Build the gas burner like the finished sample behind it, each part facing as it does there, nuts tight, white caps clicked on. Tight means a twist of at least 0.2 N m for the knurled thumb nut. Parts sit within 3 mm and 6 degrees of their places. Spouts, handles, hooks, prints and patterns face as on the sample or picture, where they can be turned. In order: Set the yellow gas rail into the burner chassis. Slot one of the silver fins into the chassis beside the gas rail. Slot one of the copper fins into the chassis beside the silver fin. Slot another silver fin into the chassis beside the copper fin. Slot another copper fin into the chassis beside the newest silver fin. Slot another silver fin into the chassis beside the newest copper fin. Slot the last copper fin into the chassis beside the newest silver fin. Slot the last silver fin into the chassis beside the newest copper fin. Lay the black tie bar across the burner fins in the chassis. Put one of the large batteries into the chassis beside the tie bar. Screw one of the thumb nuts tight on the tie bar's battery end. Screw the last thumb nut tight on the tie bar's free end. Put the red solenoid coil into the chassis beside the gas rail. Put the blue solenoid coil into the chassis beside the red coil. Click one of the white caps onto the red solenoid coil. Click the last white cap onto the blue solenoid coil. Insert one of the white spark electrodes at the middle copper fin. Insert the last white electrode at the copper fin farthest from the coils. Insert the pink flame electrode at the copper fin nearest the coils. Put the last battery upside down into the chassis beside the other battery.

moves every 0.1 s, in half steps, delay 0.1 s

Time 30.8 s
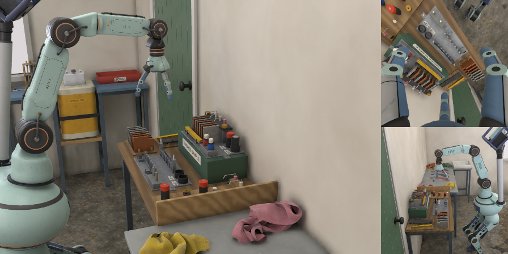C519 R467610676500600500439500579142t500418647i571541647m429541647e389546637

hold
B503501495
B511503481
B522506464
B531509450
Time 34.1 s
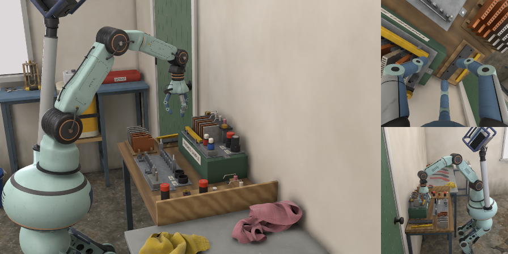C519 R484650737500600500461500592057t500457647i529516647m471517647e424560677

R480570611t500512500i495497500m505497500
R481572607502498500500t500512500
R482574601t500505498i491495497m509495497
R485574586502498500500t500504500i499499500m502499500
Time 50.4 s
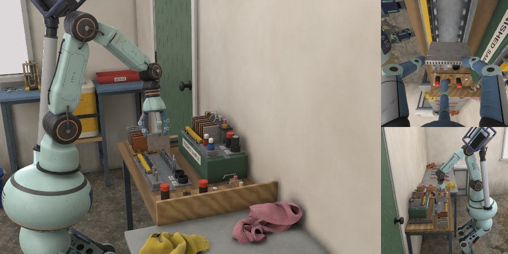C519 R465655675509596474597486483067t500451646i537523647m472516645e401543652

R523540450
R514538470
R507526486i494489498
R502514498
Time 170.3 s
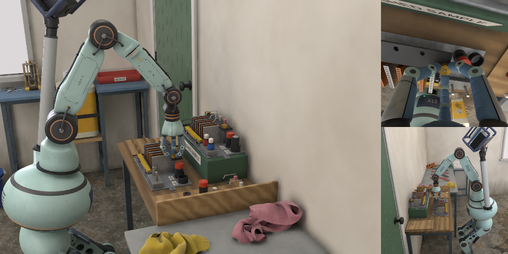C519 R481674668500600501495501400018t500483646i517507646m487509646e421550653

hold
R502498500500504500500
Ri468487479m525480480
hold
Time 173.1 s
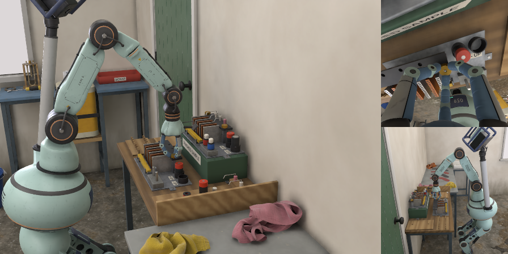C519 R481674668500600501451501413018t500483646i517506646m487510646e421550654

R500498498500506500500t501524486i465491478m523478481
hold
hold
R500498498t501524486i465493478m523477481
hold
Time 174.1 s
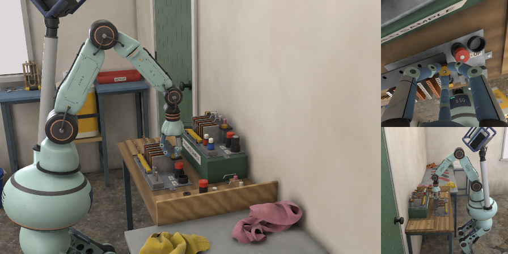C519 R481674668500600501448501414017t500484646i515506646m486510647e421550653

Rt501524486m524476479
Rt501524486i466495479m524475479
R496498499500502500500t501524486
R496498499500506500500t501524486
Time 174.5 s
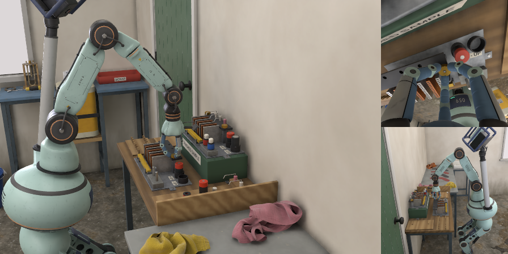C519 R481674668500600501448501414017t500484646i515507646m485510647e421550653

R496498501500510500500t501524486
R496498501500514500500t501524486
R498498498500518500500t501524486
R498498498500520502500t501524486i466496478
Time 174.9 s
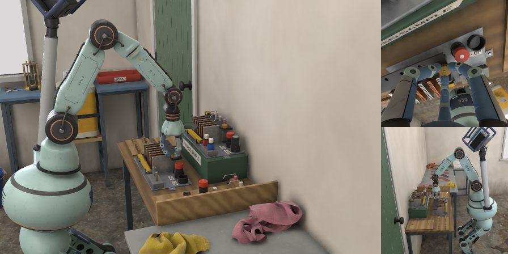C519 R481674668501600501443501418017t500484646i515506646m485509647e421550653

R496498501500518500500t501524486m524475478
R496498501500514500500t501524486
R496498501500508500500t501523486i465497478m524474478
R496498501500508500500t501523486
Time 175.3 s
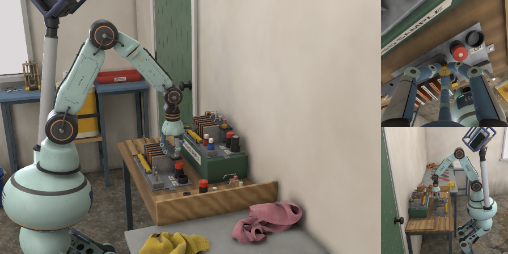C519 R481674668500600501434501425017t500484646i515506646m485510647e421550653

R496498501500508500500t501523487m524473478
R496498501500508500500t501523487i465498479
R496498501500508500500t501523487
Rt501523487
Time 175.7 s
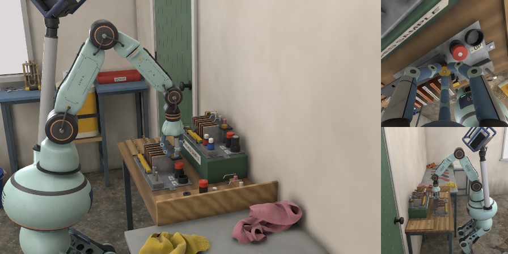C519 R481674668500600501431501427017t500484646i515506646m485510647e421550653

Rt501523487
Rt501523487
Rt501523487i465499479
Rt501523487m524472477
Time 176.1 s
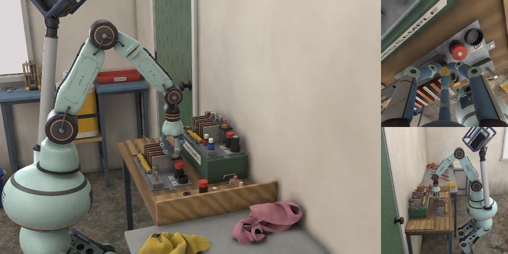C519 R481674668500600501430501428017t500484646i515506646m485510647e421550653

Rt501523487
Rt501523487
Rt501523487
Rt501523487i465499479
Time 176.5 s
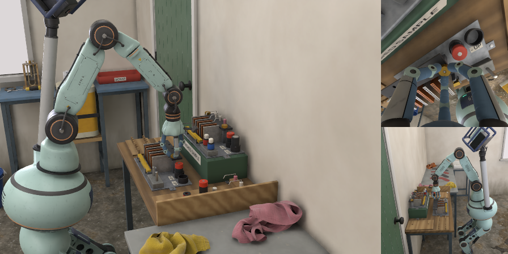C519 R481674668500600501430501428017t500484646i514507646m484509647e421550653

Rt501522487
Rt501522487m525474477
Rt501522487
Rt501522487
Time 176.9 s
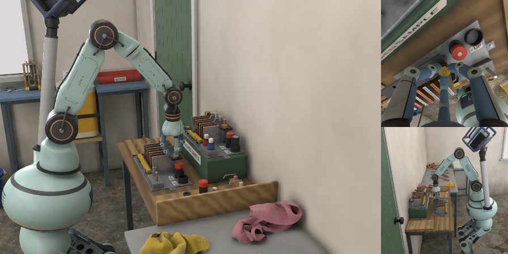C519 R482674668501600501430501428018t500484646i514508646m483508647e421550653

Rt501522487m526475477
hold
hold
hold
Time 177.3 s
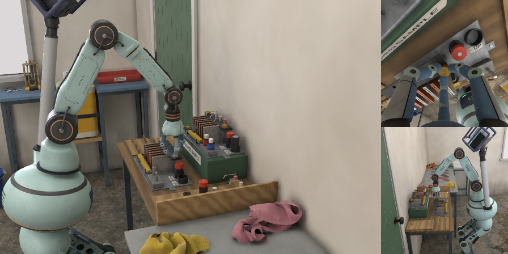C519 R482674668501600501430501428018t500484646i513509646m483508647e421550653

Rt501522487i467496479m527476477
hold
hold
hold
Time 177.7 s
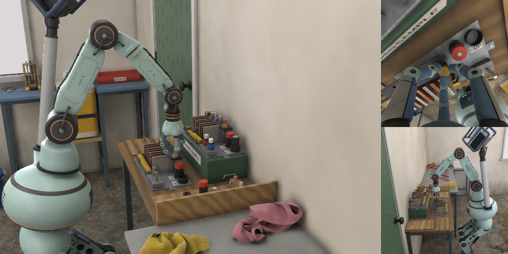C519 R482674668501600501430501428018t500484646i513510646m483508647e421550653

Rt501522488i468495480m528477477
hold
hold
hold
Rt500517491i476492485m523484484
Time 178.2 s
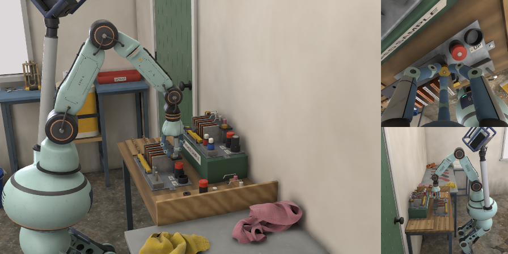C519 R482674668501600501430501428018t500484646i513510646m483508647e421550653

R494496501t500506497i491498496m508493496
R494494501t500499500i501501500m499500500
R496490501t500497500i502503500m497501500
R498476500t500496500i503504500m496502500
R499464496500494500500t500494500i506503500m495504500
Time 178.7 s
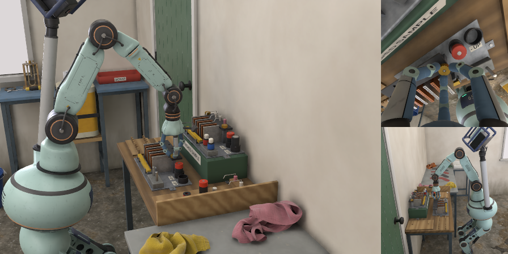C519 R481673668500600501430501429023t500481647i516510646m482508647e420550653

R505464485500480500500m497503500
R512466473500464500500i504500500
R517476459498448502500m500501499
R523484448498436500500
